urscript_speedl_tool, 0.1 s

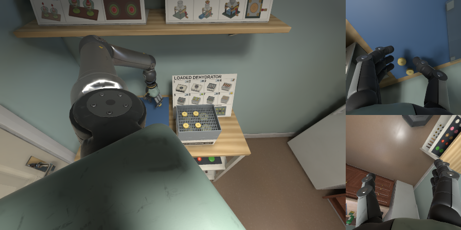R 515 322 -74, 0 100 0, -53 0 85, 126, tips 0 -75 145, 23 74 147, 0 74 147, -23 74 147. L -133 692 650, 0 100 0, -87 0 49, 42, tips 0 31 145, 23 -29 147, 0 -29 146, -23 -29 147. Base. Head 58 52. Camera 781, 0 79 61, 100 0 0

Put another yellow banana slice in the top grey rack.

speedl(in_tool([0.000, 0.000, 0.000, 0.00, 0.00, 0.00]), a=5) # right
rq_move(0) # right
set_thumb([0.000, 0.000, 0.000]) # right
set_index([0.000, 0.000, 0.000]) # right
set_middle([0.000, 0.000, 0.000]) # right
set_ring([0.000, 0.000, 0.000]) # right
speedl(in_tool([-0.213, 0.078, 0.053, 0.00, 0.00, -0.07]), a=5) # left
rq_move(170) # left
set_thumb([0.000, 0.000, 0.000]) # left
set_index([0.000, 0.000, 0.000]) # left
set_middle([0.000, 0.000, 0.000]) # left
set_ring([0.000, 0.000, 0.000]) # left
set_base([0.000, 0.000, 0.00])
set_head([0.00, 0.00])
